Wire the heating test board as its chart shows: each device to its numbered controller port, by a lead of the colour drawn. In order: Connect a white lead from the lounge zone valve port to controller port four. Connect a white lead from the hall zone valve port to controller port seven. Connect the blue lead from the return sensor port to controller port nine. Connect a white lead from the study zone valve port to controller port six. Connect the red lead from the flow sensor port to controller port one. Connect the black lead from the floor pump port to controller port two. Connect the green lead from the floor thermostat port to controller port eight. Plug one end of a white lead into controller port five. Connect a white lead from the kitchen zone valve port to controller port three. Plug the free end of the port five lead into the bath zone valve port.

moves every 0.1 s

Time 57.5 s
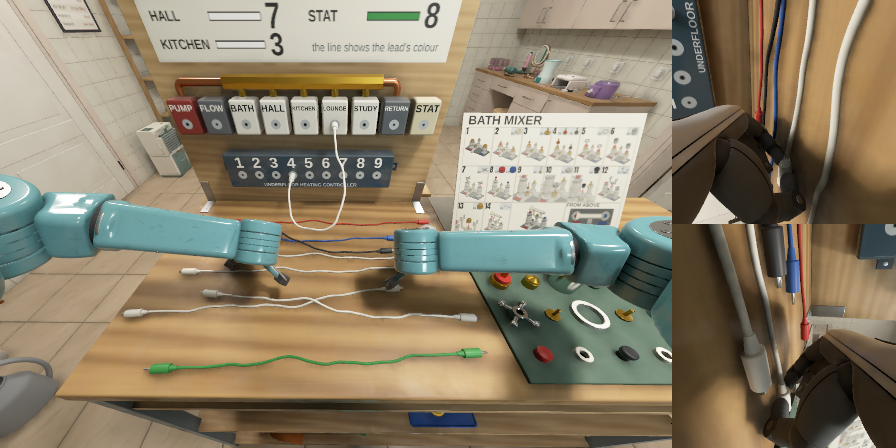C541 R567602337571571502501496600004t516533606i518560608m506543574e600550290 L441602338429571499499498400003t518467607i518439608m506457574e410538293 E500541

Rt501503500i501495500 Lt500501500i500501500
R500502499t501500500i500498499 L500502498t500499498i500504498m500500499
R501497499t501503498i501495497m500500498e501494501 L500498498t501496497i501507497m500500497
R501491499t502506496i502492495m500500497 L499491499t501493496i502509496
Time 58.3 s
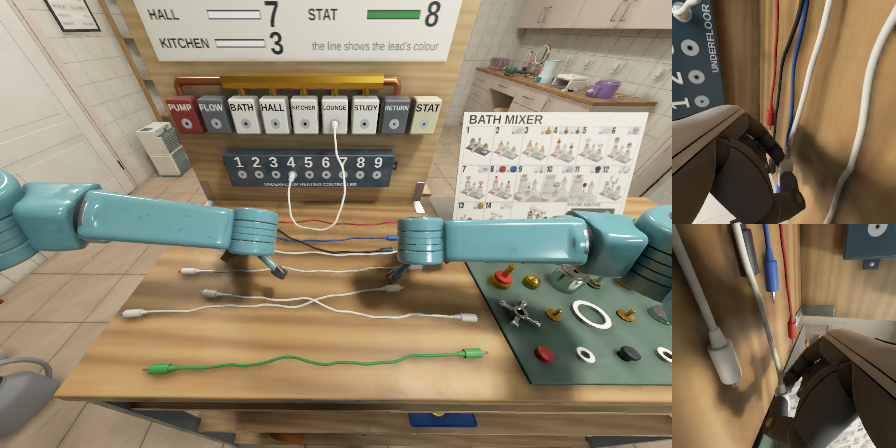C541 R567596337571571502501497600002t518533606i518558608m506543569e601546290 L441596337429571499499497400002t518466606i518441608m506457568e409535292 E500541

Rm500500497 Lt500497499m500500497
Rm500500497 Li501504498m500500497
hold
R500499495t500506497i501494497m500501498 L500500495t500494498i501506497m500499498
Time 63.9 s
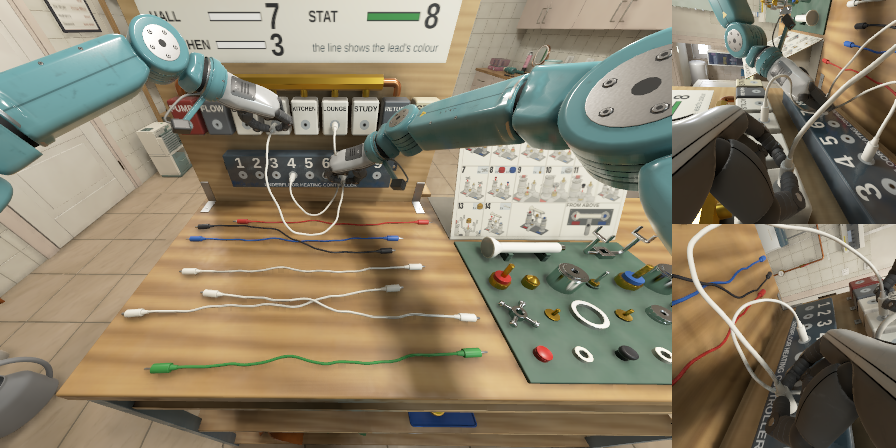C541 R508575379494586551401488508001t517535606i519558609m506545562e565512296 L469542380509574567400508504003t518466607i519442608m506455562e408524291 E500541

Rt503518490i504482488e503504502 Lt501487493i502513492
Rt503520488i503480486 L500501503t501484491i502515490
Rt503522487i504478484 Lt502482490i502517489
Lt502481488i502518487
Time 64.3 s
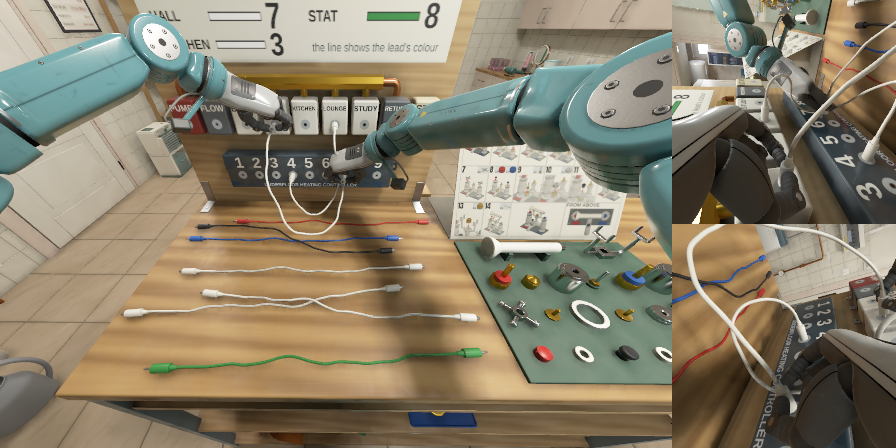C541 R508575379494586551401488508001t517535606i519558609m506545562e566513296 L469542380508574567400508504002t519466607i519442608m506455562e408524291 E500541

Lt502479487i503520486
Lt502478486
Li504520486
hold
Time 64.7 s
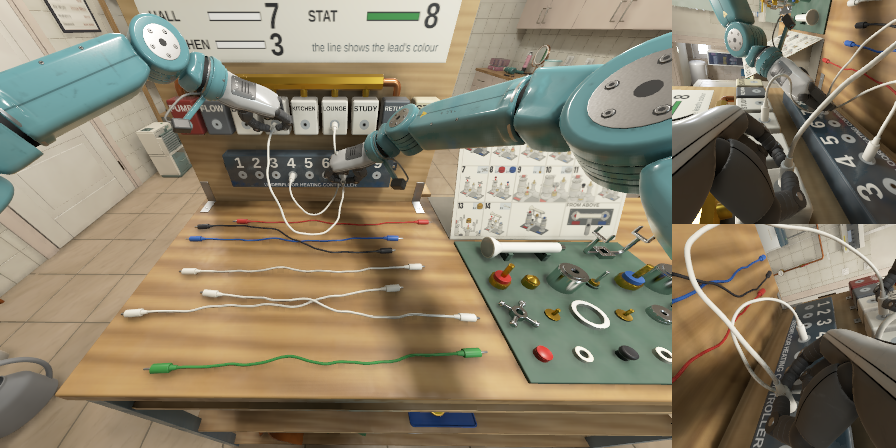C541 R508575379494586551401488508001t517535606i519558609m506545562e566513296 L469542380508574567400508504002t519466607i519442608m506455562e409524291 E500541

hold
hold
hold
R501500503501500500500
R501500504504500500500
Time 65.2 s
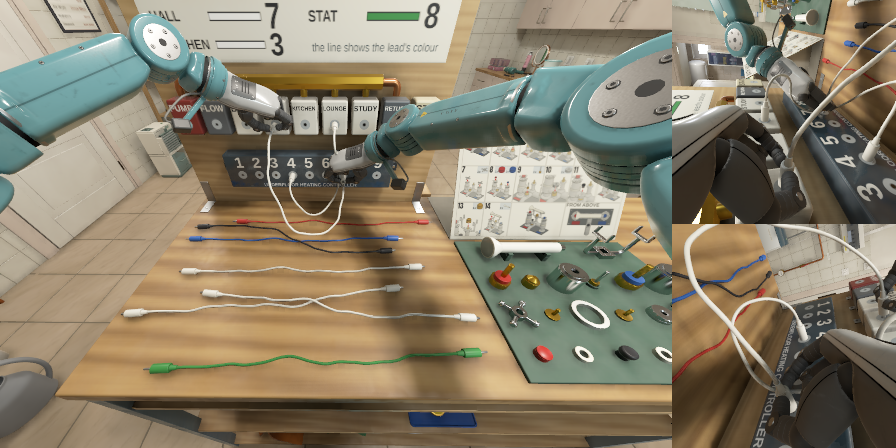C541 R508575379494586551401488508001t517535606i519558609m506545562e566513296 L469542380508574567400508504002t519466607i519442608m506455562e409524291 E500541

R501499504507500500500 L498500504
R501498506 L498501506
R502498508503501500500 L498502507
L498502507
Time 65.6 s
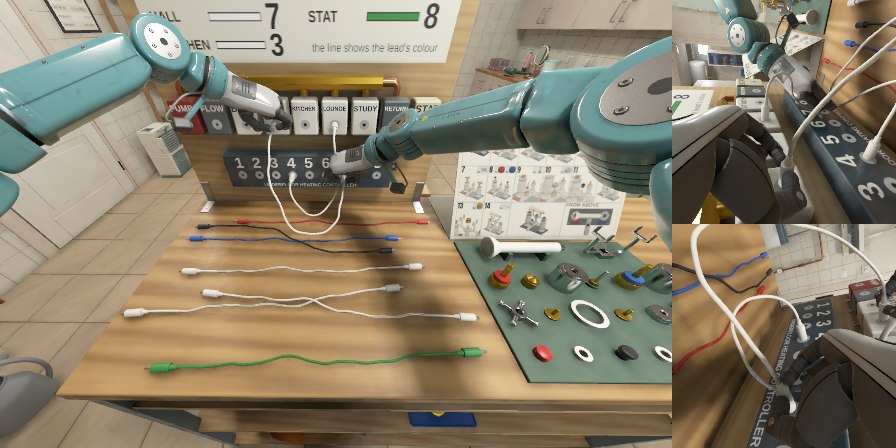C541 R508575380494583556401488507001t517535606i519558609m506545562e567513296 L469542381509574567400508504002t520466607i519442608m506455562e409524292 E500541

hold
hold
R502499507
hold
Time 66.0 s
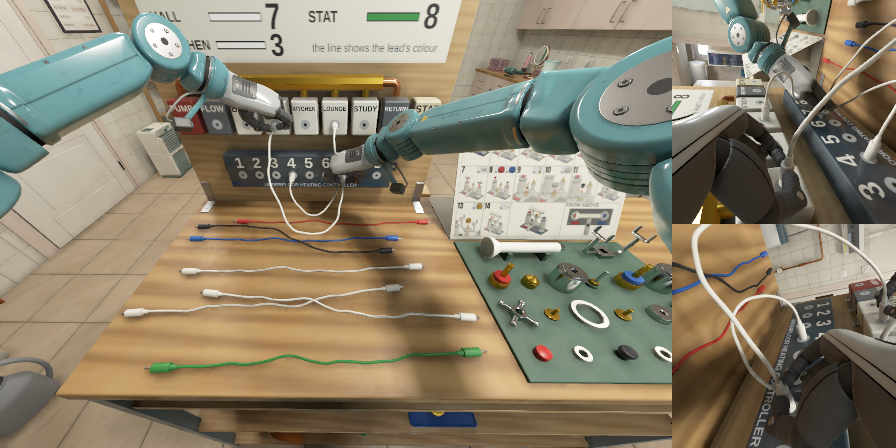C541 R508575380494583556401488507001t517535606i519558609m506545562e567513296 L469542381509574567400508504002t520466607i519442608m506455562e410524292 E500541

Re502503502 L497502506
R503498508 L496503507e501500500
R503498510 L496503509e504499502
R503497512e499507503 L496502511e506499502
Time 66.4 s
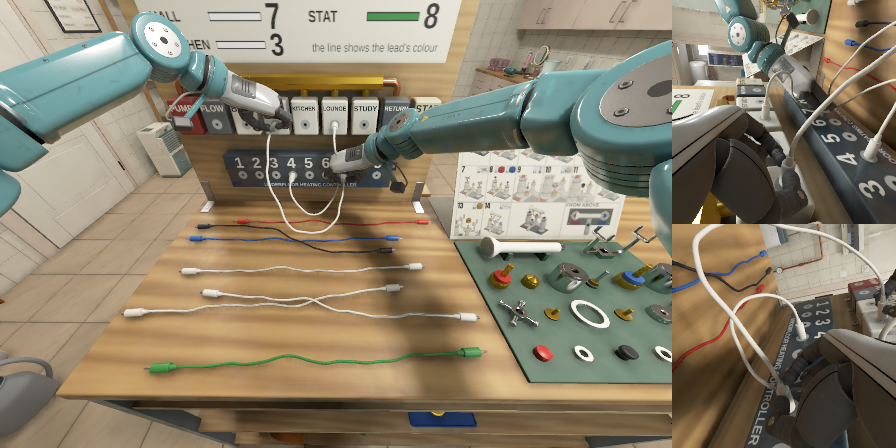C541 R508575381494582556401488507001t517535606i519558609m506545562e568514297 L469541381509574567400508504002t521466607i519442608m506455562e410524292 E500541

R503499512e501509503 L496504512
Re500505503
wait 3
R503499509501501500500i503479485 Lt499483490i503516491
Rt503516491i503484489m500499503 L497503507t500494497i501506497
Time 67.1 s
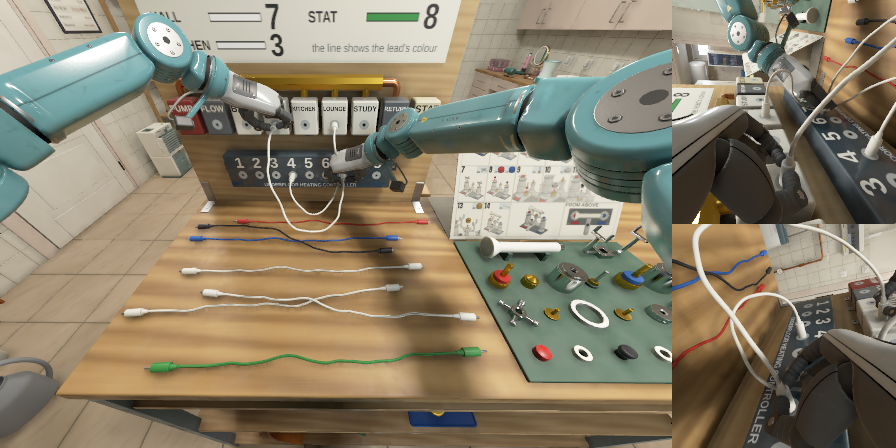C541 R508575381494583556401488507001t517535606i519558609m506545562e568515297 L469541383509574567400508504002t521466607i519442608m506455562e411524293 E500541

R502499508t501506497i500494495m500498507 Lt500501500i500499500
R502499507t501498501i499503499m500500508 L497503506500500500500t500502500
R502499505t501497501i500504499m500501507e503502501 L498502503t500503501i500498500
R501499501500500500500t500496501m500500502e506503500 L500501499
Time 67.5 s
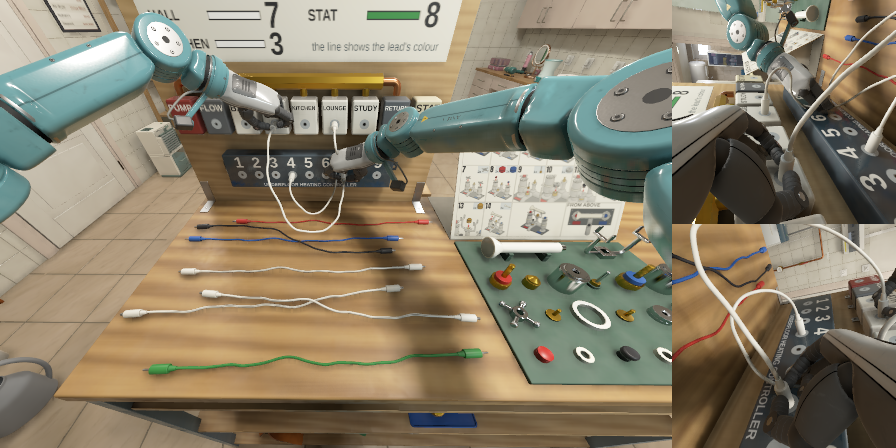C541 R508575382495582557401488508004t518534606i518561608m507544570e569515296 L469542383509574567400508504005t521467607i519440608m506455562e412524292 E500541

R499500497t500497501i500502500m500500502 L500499497t500501500
R499499497t500499500m500500502 L501499497
R499498496i499500500m500500503 L501498497
R499496495i500499500e507498498 L501496495
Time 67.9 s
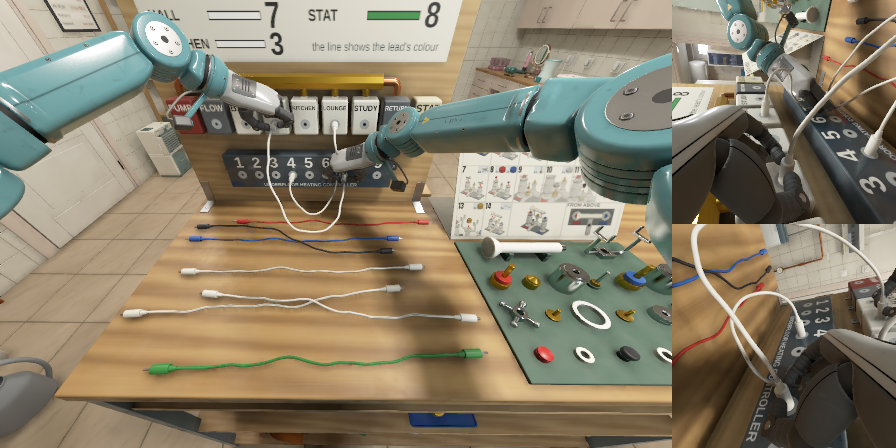C541 R508575381494582556401488507007t518532606i518563608m507544573e570515296 L469541382509574567400508504006t521468607i519439608m506455562e411524292 E500541

R500492491 L500492491t499500500i500499500m500501504
R501487487500500501500t500497500i500503500 L497489487500499500500t498502500i499497500m500502507
R502479479500502503500t499496500 L492488476500496500500t497504500i499495500m500502508
R503473471500504504500 L488490465500493500500m500500506
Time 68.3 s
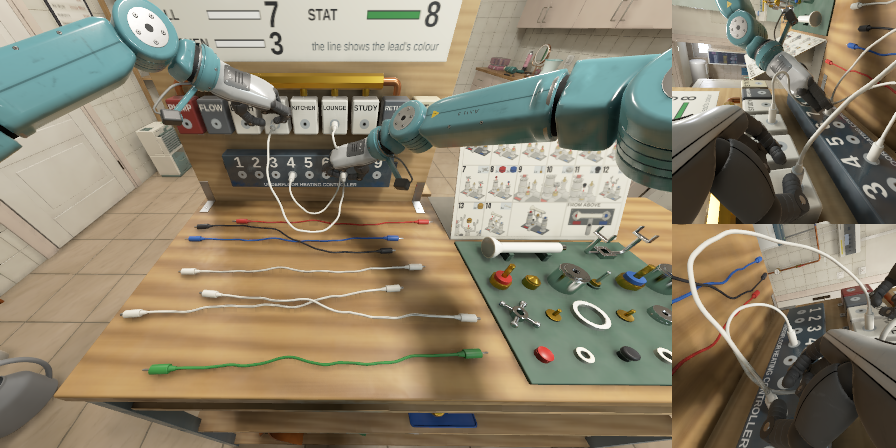C541 R508569375493582557401486508010t518529606i518565608m507544574e575509293 L468537376507574567400508502008t519470607i518436608m506457569e405521288 E500541

R504467464500505505500 L483491455500491500500m500499505
R506465460500506506500 L480492450500489500500t499501500e461486461
R507467459500507507500 L480494450500488500500e464488459
R506472460501508506500 L481497452500488500500m500500501e470491461
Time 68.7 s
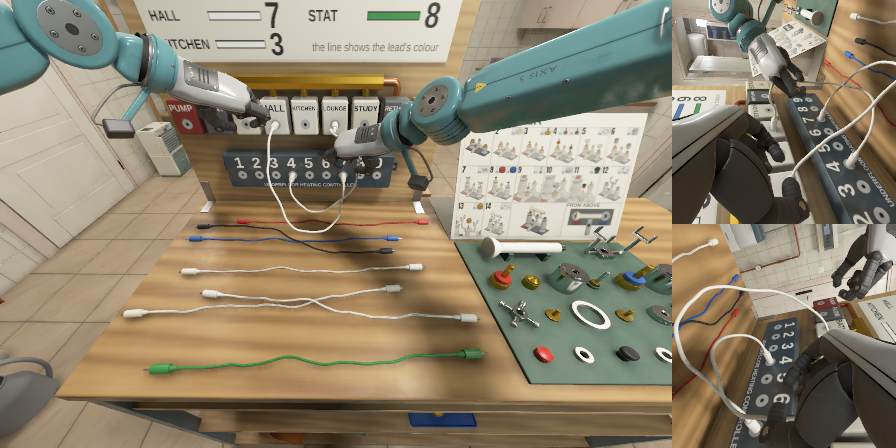C541 R510557362492581558403479515012t517528606i518566608m507544574e583493281 L461534359498573568401508488012t518472607i518434608m506456573e389516273 E500541

R506486464501510504500 L481506460499488500500
R507498470501514503500 L481514469499487500500m500500501
R507510474502517502500e485479480 L482521476499486501500
R508516476502519500500e483485487 L483524480499486502500
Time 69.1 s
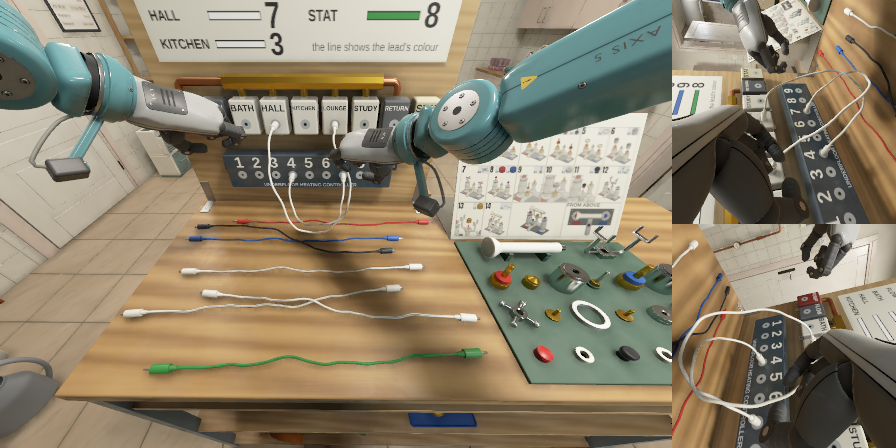C541 R513553346498579561410472533012t517528606i518566608m507544574e581481270 L451539342483573566406508468012t517472607i518434608m506456574e380517261 E500541

R509520477502520499500e483491494 L484525482499486502500
R509519477503520499500e484496500 L483525482499485501500
R508519476503520499500e485501506 L483526482499485501500
R508519476502520499500e486506512 L483526482499485502500
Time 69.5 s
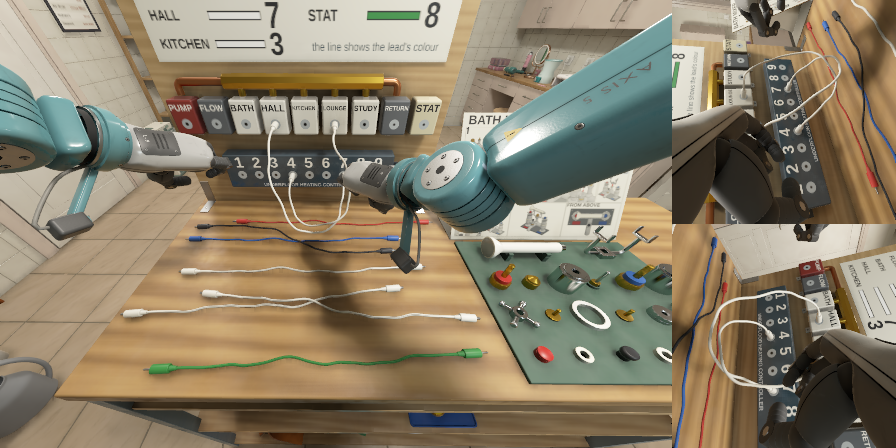C541 R517560338514577562421471554012t517528606i518566608m507544574e575479269 L444548335470573562413506451012t517472607i518434608m506456574e376521256 E500541

R508519477502520499500e485511517 L483526482500486502500
R509519478503520499500e482515520 L483525483500486502500
R508519481502520498500e480518522 L482525489499486501500
R508518485500520497500e479520522 L481526496499485501500
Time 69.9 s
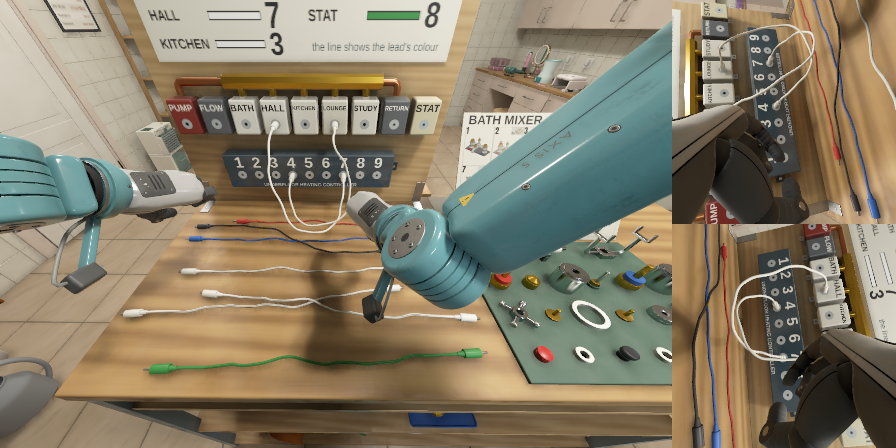C541 R522569327534575557442469575012t517528606i518566608m507544574e568485277 L436560328455572553426504433012t517472607i518434608m506456574e374525253 E500541

R508518491498519495500e484523523 L482526500499486502500
R509518497496518494500e490528524 L482526501499486502500
R509518501495518494500e496532525 L482526502499486501500
R509518502494518495500e497534523 L481526504499486501500
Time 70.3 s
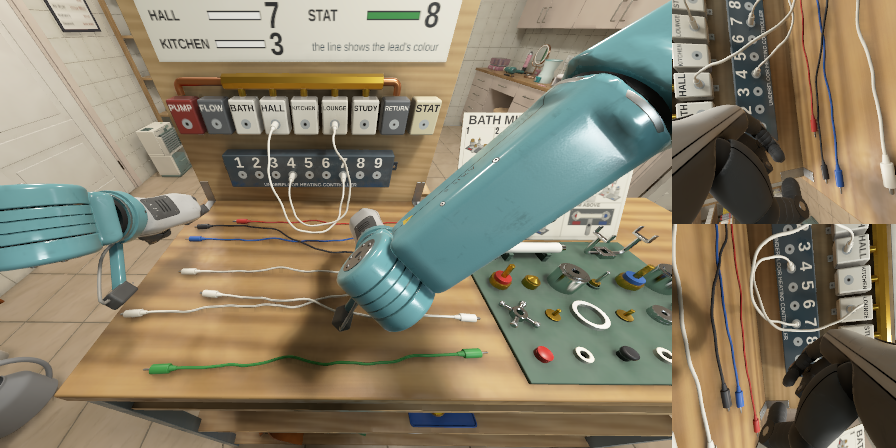C541 R526576324553574541462477590012t517528606i518566608m507544574e564496287 L427571328444572542442502419012t517472607i518434608m506456574e375528256 E500541

R509518502493518495500e497533520 L481526505499487502500
R509518502493518495500 L481525507499487502500
R509519502493518496500 L481525508499486501500
R508518503493517497500 L481525509499486501500
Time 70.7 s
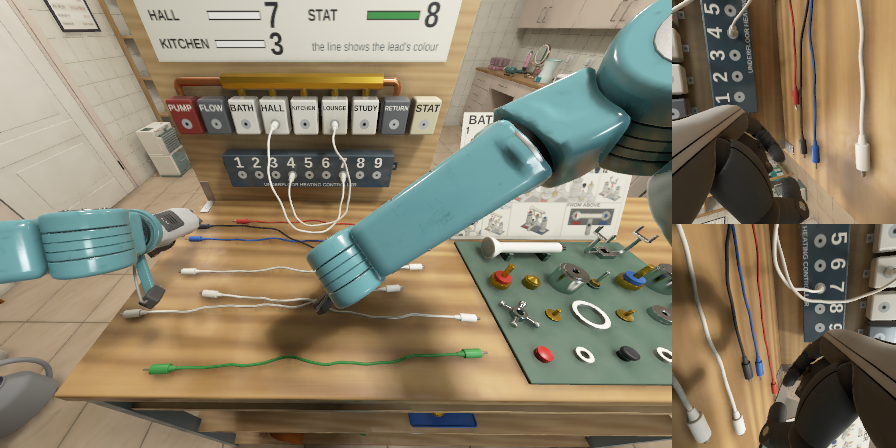C541 R531584324566573518486489598012t517528606i518566608m507544574e561507293 L419581330436571529459500409012t517472607i518434608m506456574e376531260 E500541

R508517505493516497500 L484523512499488501500
R507514508494514498500 L487519517499490501500
R504510514496511499500 L492513527500492501500
R502507520498508499500 L496509535500494500500e518497525
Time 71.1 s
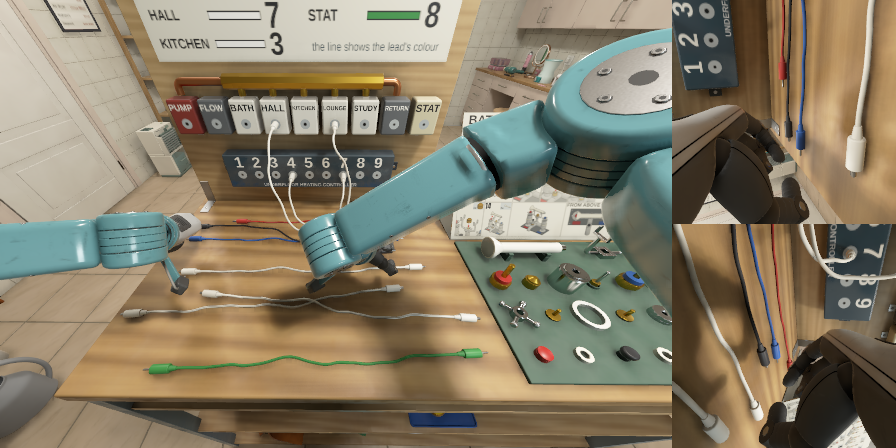C541 R533589326570572498506497600012t517528606i518566608m507544574e559514296 L413589337431571517473498404012t517472607i518434608m506456574e380533267 E500541

R501506523500506499500 L499506541500496500500e520497526
R501504523500505500500 L500504542500497500500
R500504523500504500500 L501504541500497500500
R500503522500504500500 L501503538500497500500
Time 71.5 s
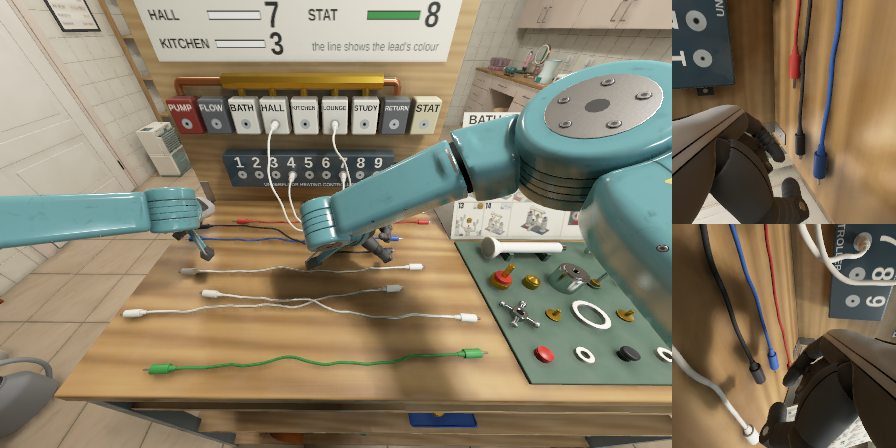C541 R534591336570571491515498599012t517528606i518566608m507544574e556519297 L413592354430571513479497402012t517472607i518434608m506456574e389533278 E500541

R500503516500503499500e497513503 L501502530500498500500
R500502510e501512503 L501501520500499500500
R500501505 L500500509
hold
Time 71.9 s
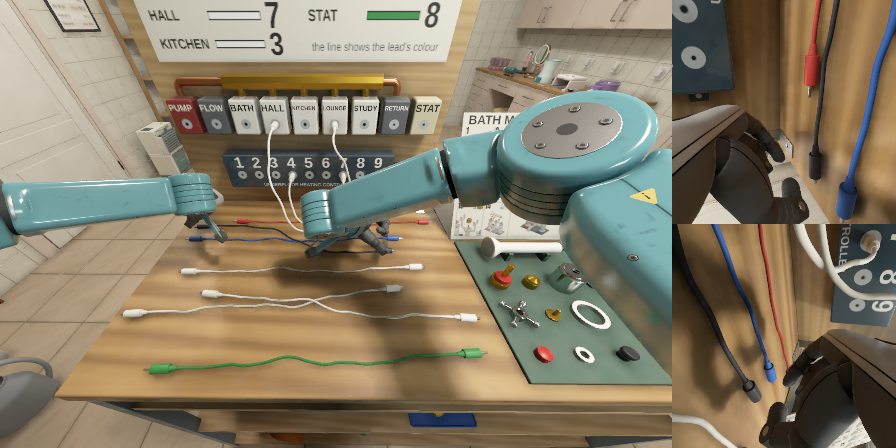C541 R534592341570570489517499598012t517528606i518566608m507544574e555523298 L413592363430570510482497402012t517472607i518434608m506456574e395534283 E500541

hold
hold
R501504499500497500500 L500504500500497500500
R501508499500492501500 L500508501500493500500
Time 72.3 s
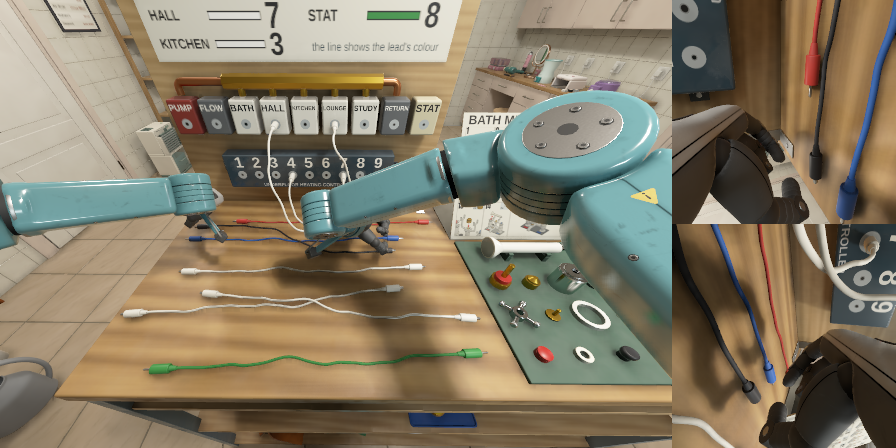C541 R534593341570570490516498599012t517528606i518566608m507544574e556523299 L413593363430571510483497401012t517472607i518434608m506456574e395534283 E500541

R501512499501487501500 L501512501500488500500
R501514499501484501500e514504502 L501514501500486500500
R501516499500486500500e516511503 L500516500500488500500
R501516499500490500500t501503500i500497500e515515503 L499515500501492500500t500497500i500503500
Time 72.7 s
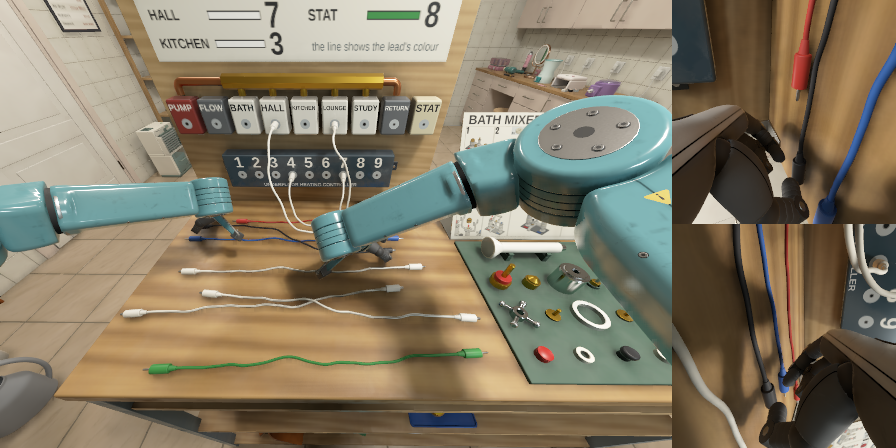C541 R534598341570571504496498600012t517528606i518566608m507544574e561525299 L413598363429571498500497400012t517472607i518434608m506456574e401538288 E500541

R500512500t500505500i500495500e509512502 L500512500501496500500t500495500i500505500
R499508500i500495500 L500509500
R500505500t500503500i500495500 Li500505500
Rt501502500i501495500 L500504500499500500500i500505500
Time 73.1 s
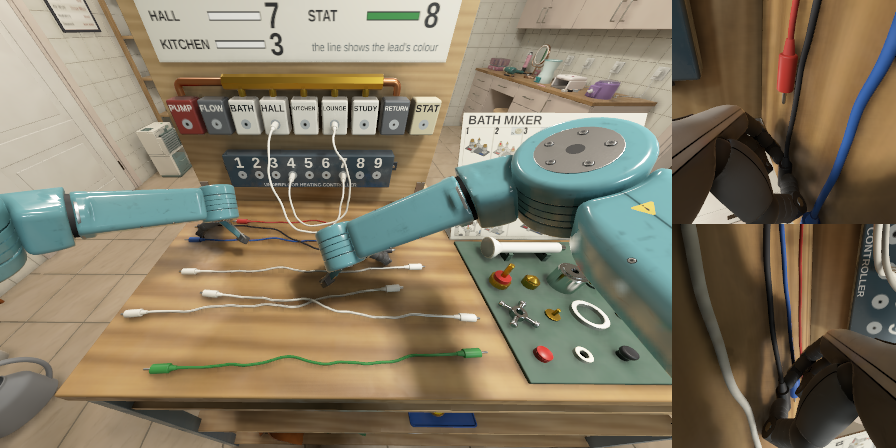C541 R534602341570571508492497600006t517532606i518562608m507544574e563528300 L413602363429571496504498400006t517468607i518438608m506456574e403540289 E500541

Ri501495500 Lt500499500
Rt501502500i501494500 Lt500498500i500505500
Rt501498500i501497499 Lt500501500i500503500
Rt501501499i501497498 Lt501499498i501503498m500500499
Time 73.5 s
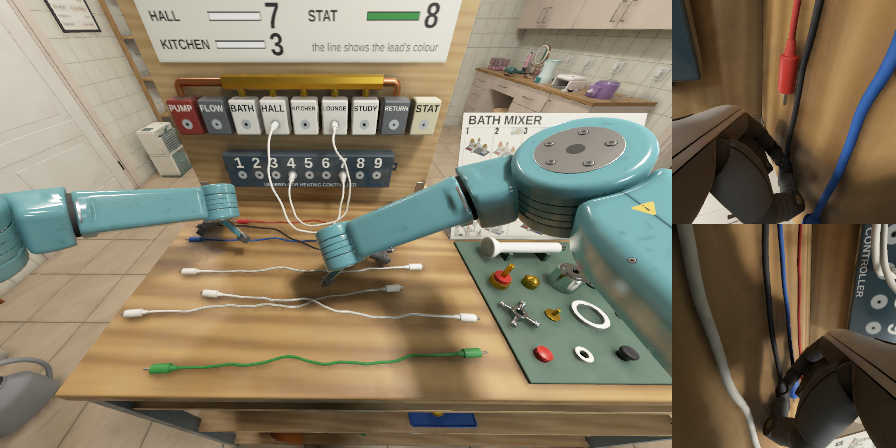C541 R534601341570571508492496600004t517533606i518559609m507544574e563528300 L413601363429571496504498400003t517467607i518440608m506456574e403540290 E500541

R500503499t501505497i501494496m500500497 L499503498t501495497i501506497m500500497
R500501499t501508497i501492496 L500501498t501492496i501508496
R500493499m500500497 L500493499i501507497m500500497
R500485499t501508497m500500497 L500486500t501492497i501508497m500500497e499489499
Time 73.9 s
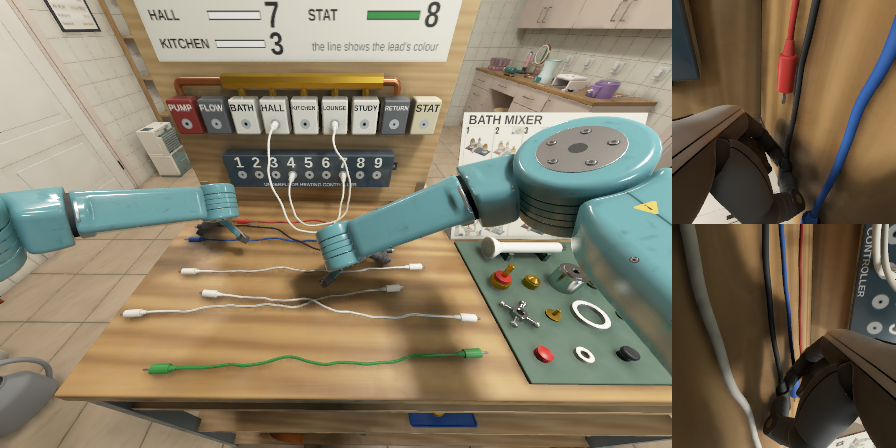C541 R534601341570571507492497600003t517534606i518558607m507544571e564528300 L413601362429571495504497400002t518467606i518442607m507456571e402539289 E500541

R500480500t501507497i501493497m500500497 L500480500t501493497i501507497m500500497
R500483500t501504498i501496498m500500497 L500482500t501496498i501504498m500500497
R500490500t501503499m500500497 L500489500t500496498i500503498m500500497
R500496500i501496498m500500497 L500496500m500500497
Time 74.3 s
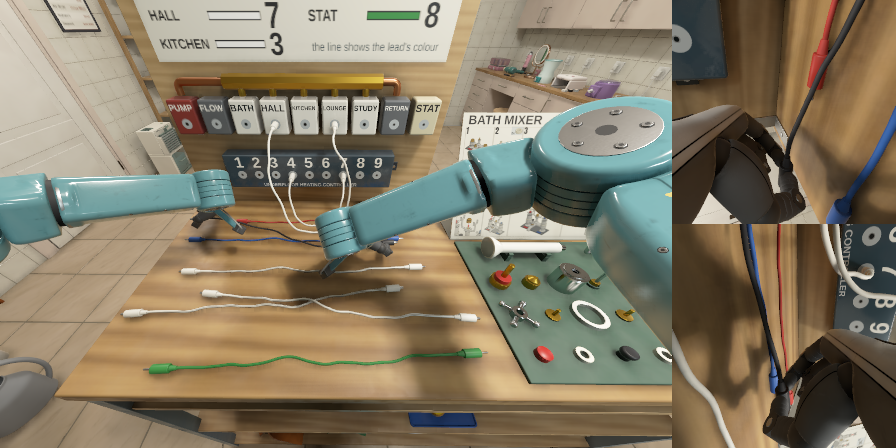C541 R534594341570571508492497600002t518534606i518558608m507544568e565524299 L413594363429571495504497400002t518467606i518442608m507456568e402535289 E500541

Rt500503498m500500497 Lm500500497
Lm500500497
hold
L500500496
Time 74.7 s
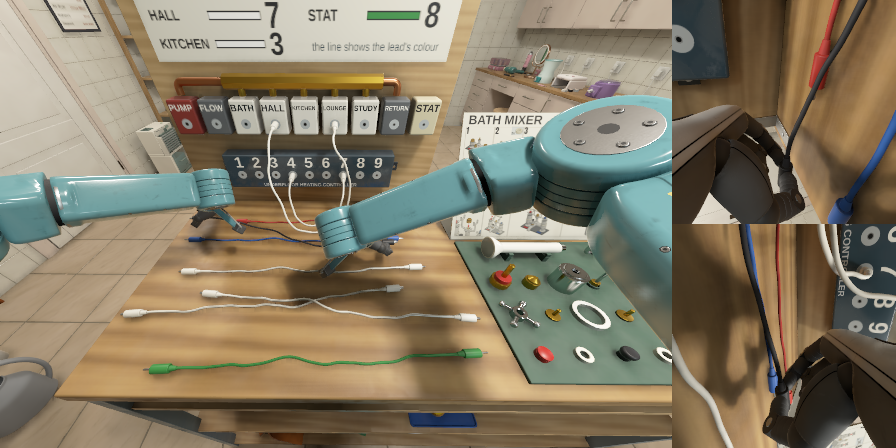C541 R534594341570571507492497600002t518534606i519558608m507544565e565524299 L413594363429571495504497400002t518466606i518441607m507456564e402535288 E500541

R501500499500501500500 L499500488
R502500499500502500500 L498500477
R503500498500503500500 L497500466500501500500
R504501498500503500500 L497501461m500499500e478496482
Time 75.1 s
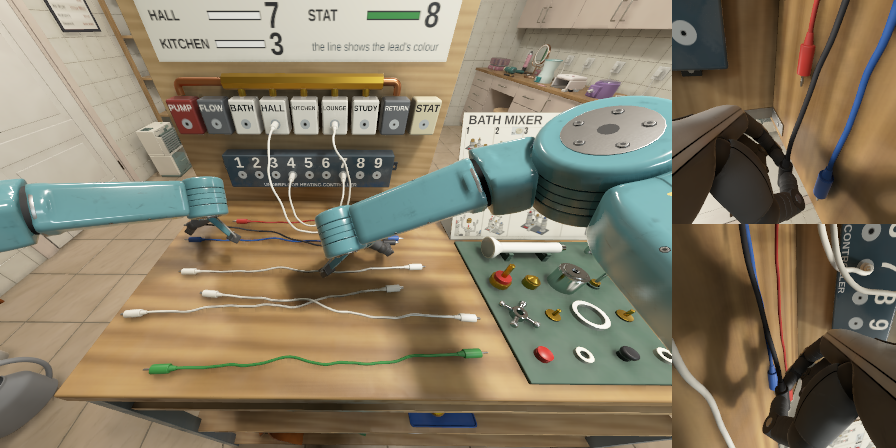C541 R535594340570571506495497600002t518534606i519558608m507544565e565524299 L412594354429571496503497400002t518466606i518441607m507456564e396535284 E500541

R504503498500503500500 L497503460500501500500t501495498i501505498e481497483
R503508498500503500500 L498508465t501494497m500499499
R502515498 L498515473t501493497i501506497
R501517499500501500500t500502499i500498499 L499517483499500500500t500497499i500503499
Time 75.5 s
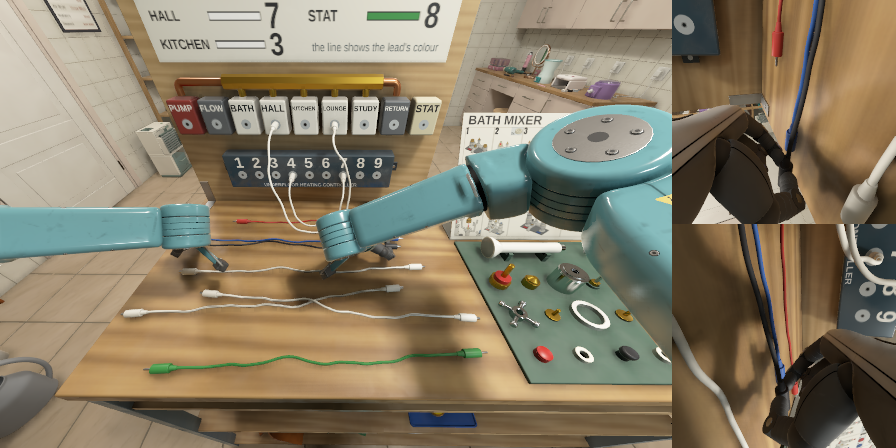C541 R536597339570571503498497600002t518534606i519558608m507544565e565526300 L411597340429571497502498400003t518466606i518442608m507455563e389535278 E500541

R501514500t501500500i500499500 L500514492t499500500i500500499m500500501
R500509500t500499500i500501500 L500509498t500501500i500499500
R500504500t500498500i500502500 L500505500t500502500i500498500
Rt500497501i500503500 L500502500t500503500i500498500
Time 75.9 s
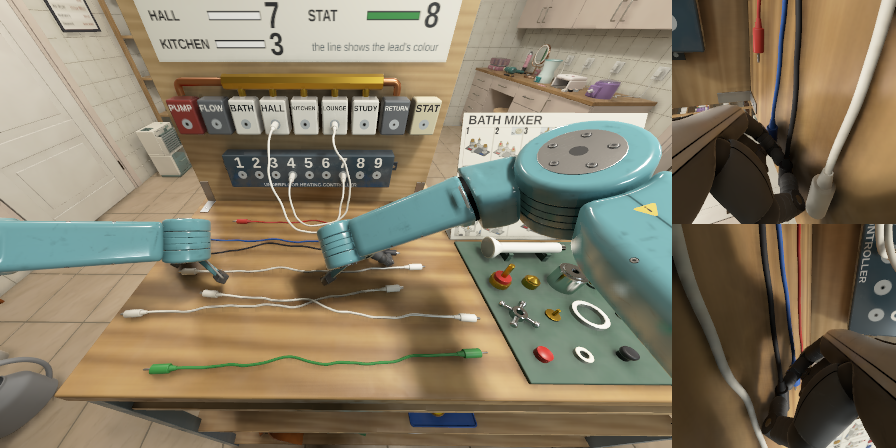C541 R537601339570571503499497600004t518533606i518560608m507544565e564529300 L411601337429571497502497400005t518467606i518440608m507455564e389537278 E500541

R500501500t500496501i500503499 Lt500504500i500497500
Rt499494501i499505499m500500504 Lt500504500i499495500m500501504
Rt499493501i499504500m500500506 Li499495500m500500506
R500497500m500499507 L500496500m500500506
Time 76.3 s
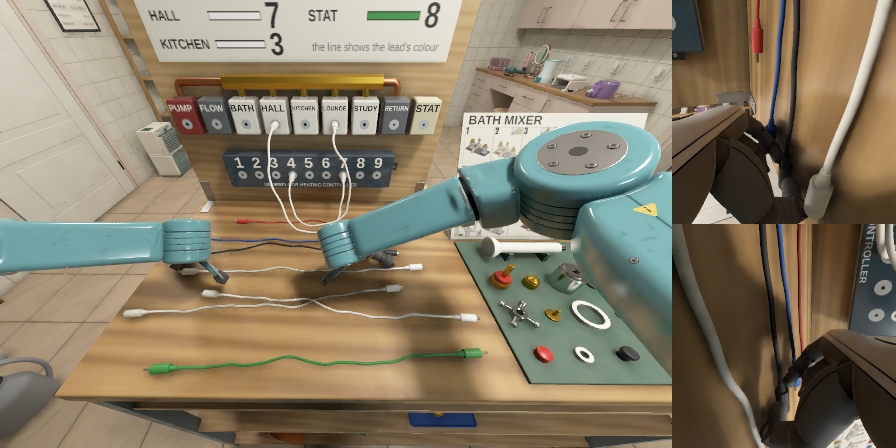C541 R537601339570571503499497600012t517527607i518565607m507544568e564529300 L411602337429571497502497400011t518472606i518435608m507456567e389537278 E500541

R500490500t500496500m500500506 L500490500m500500506
R500486500t500500499e501488498 L500486500m500501505
R500486500t500503499 L500486500
R500490500 L500490500
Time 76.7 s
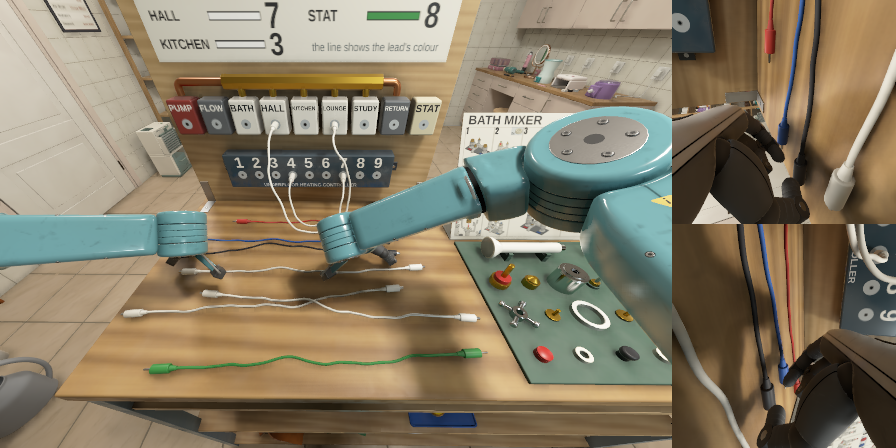C541 R537598339570571503499497600015t517525606i517565608m507544573e565526299 L411597337429571497502497400012t518472606i517434608m507456573e388535277 E500541

R500495500
hold
hold
R502499506499501500500 L501500506500501500500
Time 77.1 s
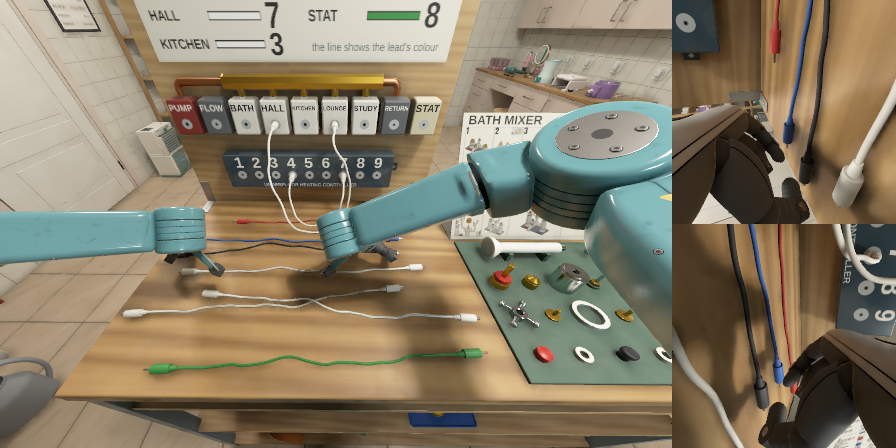C541 R537596339570571503499497600012t517527606i517566608m507544574e565525299 L411596337429571497502497400012t518472606i517434608m507457574e388535277 E500541

R504499512498501500500 L502499513
R506498521497502500500 L503498522500502500500e509496509
R508497527496502500500 L505497528500503500500
R507497525497502500500 L504496525
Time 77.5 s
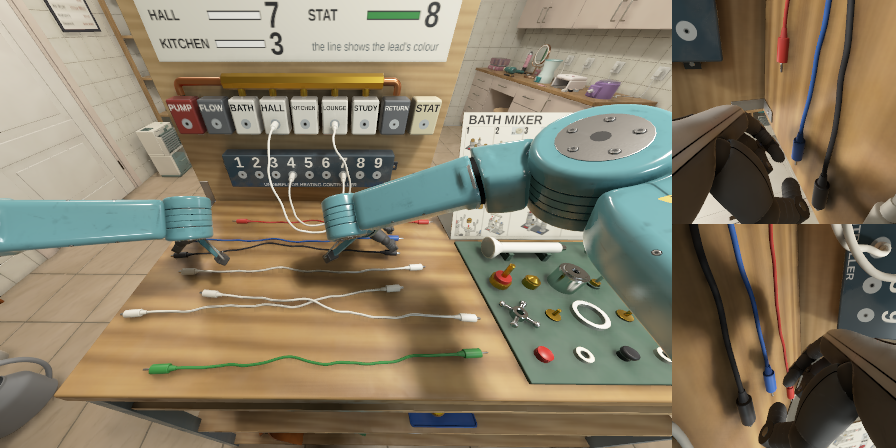C541 R539595347570571498502502600012t517527606i517566608m507544574e565526299 L413595346429571499499497400012t518472606i517434608m507457574e391534280 E500541

R505498517498501500500 L503498517500502500500
R502499508 L501499508
hold
hold
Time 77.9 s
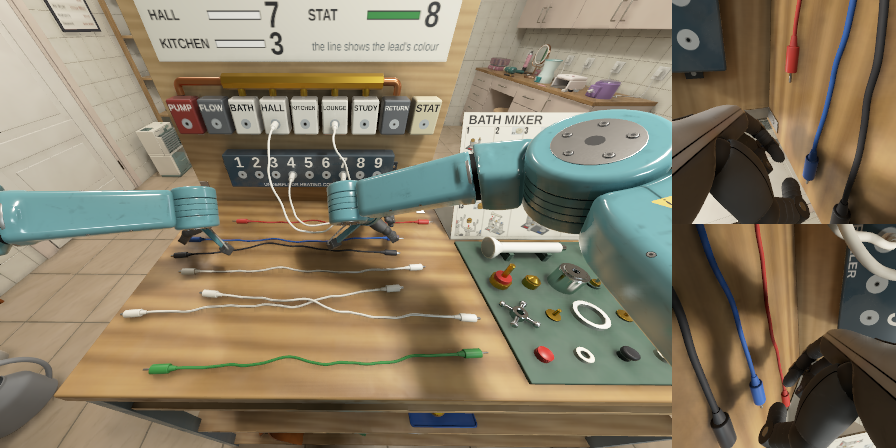C541 R540594351570571496502504600012t517527606i517566608m507544574e565527300 L413594350429571500497497400012t518472606i517434608m507457574e393534282 E500541

L500500500
hold
R500502501 L500503500
R500508501501501499500 L500508500500499500500
R500513500e498514502 L501514500500498500500
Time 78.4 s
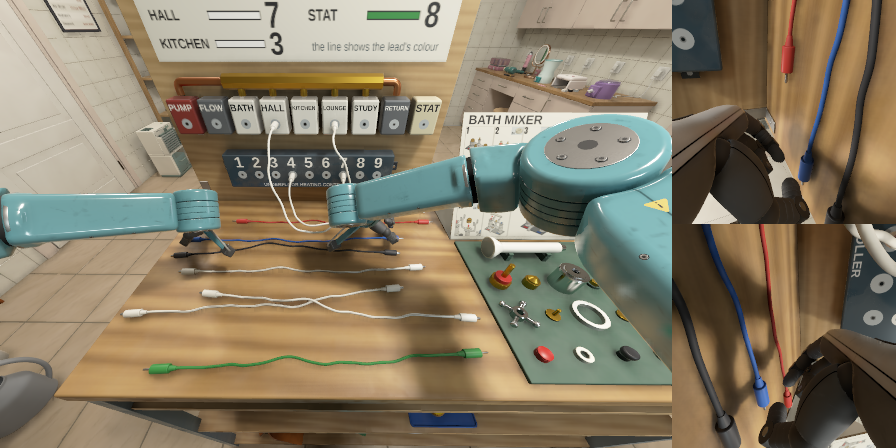C541 R540596352571570496503503600012t517527606i517566608m507544574e564528300 L413596350429571499499497400012t518472606i517434608m507457574e394535282 E500541

R500517500500501500500e501518502 L501517500500498500500
R500516500t501504500i501495500 L501516500t500495500i501505500
R500512500 L500512500
R499507500t500504500i500495500 L499507500i501505500
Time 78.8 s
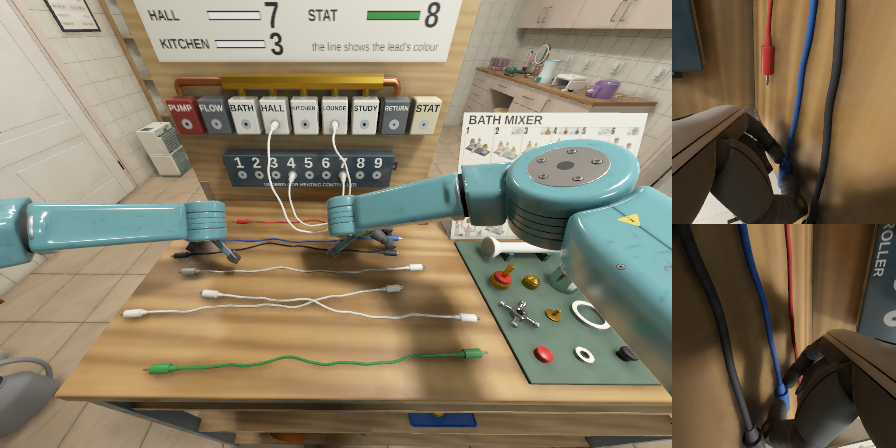C541 R540601352571571495504503600007t518530606i518562608m507544574e564534300 L414602350429571498500498400006t518468606i518437608m507457574e395538284 E500541

Rt500503500i500495500 L500504499t500498500i500505500
R500504499500500500500i501495500
R500504499t500502500i501495500 Lt500498500i500505500
Rt500501500i501495500 Lt500497500i500505500
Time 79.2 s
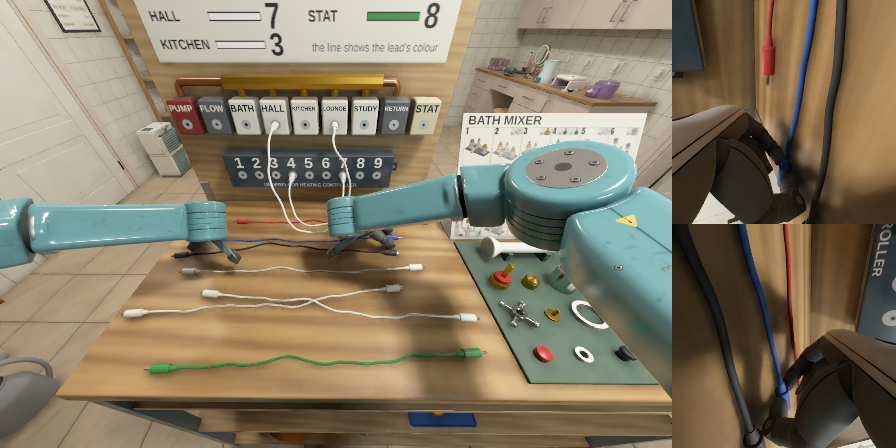C541 R540602352571571496504502600004t518533606i518559608m507544574e564534301 L414602351429571499500498400003t517467607i518440608m507457574e395538284 E500541

Rt500501499i500497499 Lt500501500i500501500
Rt501504497i501495497m500500497 Lt501499498i501503498m500500499
Rt501508496i501493496 L499504499t501496497i501506497m500500497
R499500498t501507497m500500497 L499500499t501493496i501508496
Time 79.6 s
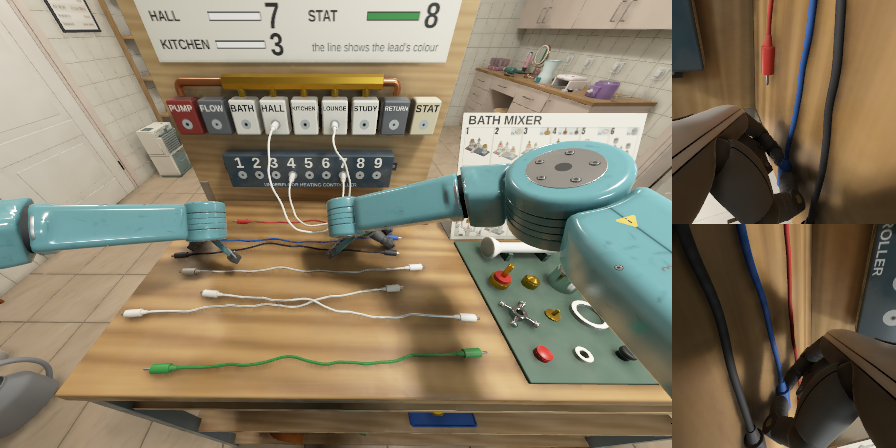C541 R540602352571571496504502600002t518534605i518559607m507544571e564534301 L414602351429571499500498400002t518466605i518441607m507456572e395538284 E500541

R499494499t501507497i502491496m500500497 L500494499m500500497
R500488499m500500497 L500488499t501492497m500500497
R500484500t500505498i501494497m500500497 L500484500t500495498i501505498m500500497
R500487500t499503499i500496498m500500497 L500488500t500497499i500503499m500500497
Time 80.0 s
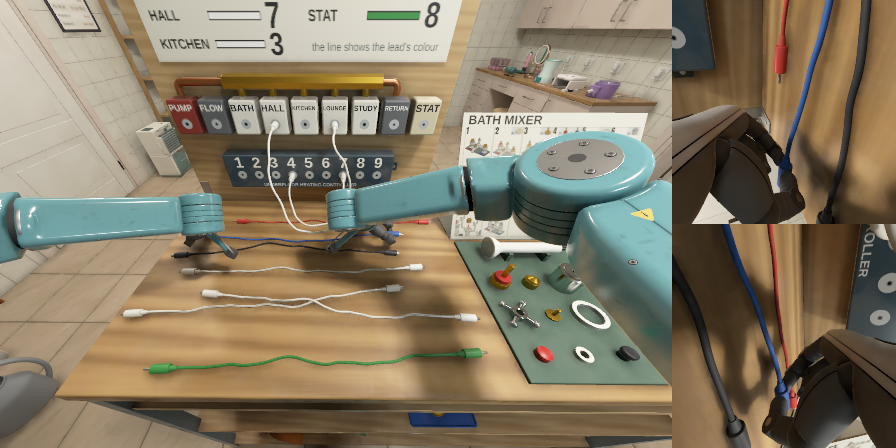C541 R540597352571571496504502600002t518534606i519558608m507544568e565532300 L414597350429571498500497400002t518466606i518441607m507456569e394536283 E500541

Rm500500497 L500494500m500500497
Rm500500497 Lm500500497
Li501504499m500500497
hold
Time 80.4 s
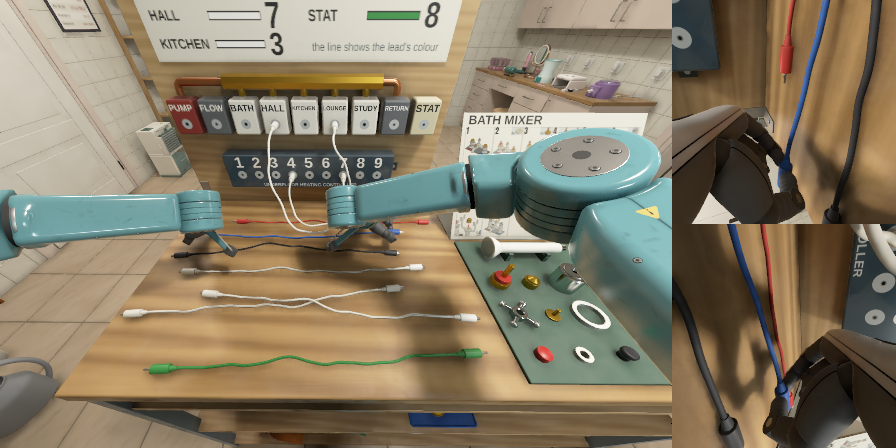C541 R540596352571571495504502600002t518534606i518558608m507544564e565531300 L414596350429571498500497400002t518466606i518441608m507456565e394536283 E500541

hold
Lm500499499
R500500494t500506497i501493497m500501500 L500500495t501494498i501506497m500499500
R500499485t501509496i502490495 L500499486t501491496i502509495e496495496
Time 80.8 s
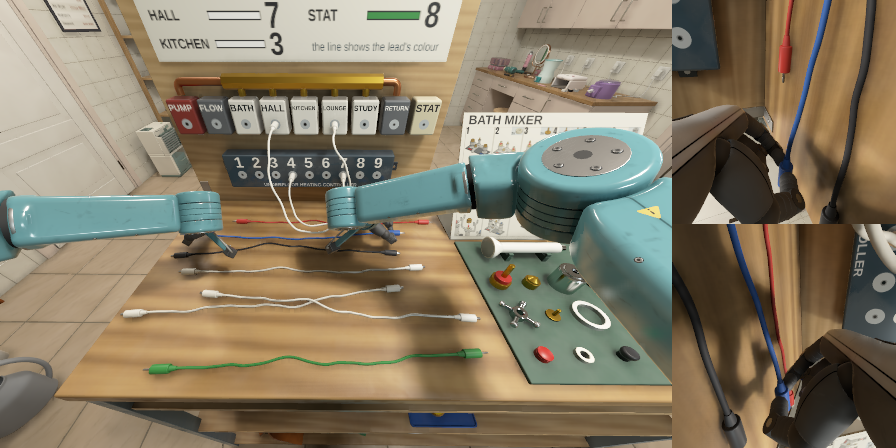C541 R540596350571571495504503600003t518534606i518558608m507544564e565531300 L414596349429571498500497400002t518466606i519442608m507456564e394536282 E500541

R500499470t501509495m500501499 L499499473m500499499
R500498455t501510495i502489494e510490498 L499499459t501490495i501510494
R500498446t501512494i502488493e508491498 L499499449
R500498442t501514493i503486492e505495499 L500498446t501488494i501512493
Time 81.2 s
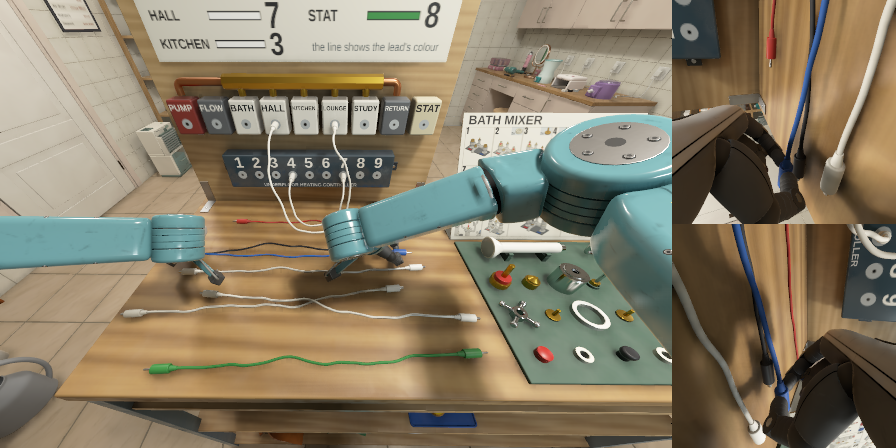C541 R540595331571571496503502600003t518534606i518558608m507545563e569527299 L413596331429571499499498400003t518466606i518442608m507455563e387534276 E500541

R500495449499499500500t501516491i503484490e502490498 L506496452499501501500t501485492i503514492
R500488461500495500500t502518490i504483489e500480496 L516494464499504501500t501483490i503516490
R501478477500491500500t502520488i504481487e504473493 L530489479500509500500t502481489i504518489
R501471491500486500500t502522486i504480485m500500499e511470490 L544486493501514499500t502479488i504519487
